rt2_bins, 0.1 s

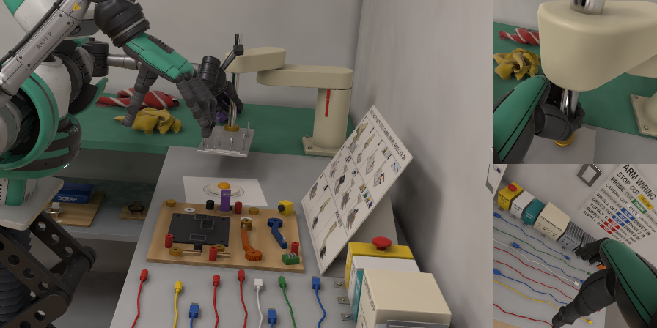R 396 -472 389, 0 0 -100, 100 0 0, 96, tips 15 -12 123, 21 106 124, 4 106 125, -13 107 122, -28 104 102. L 436 624 155, 60 37 -71, 50 -87 -3, 0, tips 14 -42 122, 22 -50 125, 5 -57 124, -12 -62 121, -27 -53 110. Base. Camera 566 -1638 713, -4 95 -31, 99 7 8

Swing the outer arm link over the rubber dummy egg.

0 128 128 128 128 128 128 0 128 128 128 128 128 128 128 128 128 128 128 128 128 128 128 128 128 128 128 128 128 252 128 129 128 128 127 128 128 127 128 128 127 128 128 127 128 128 128 128
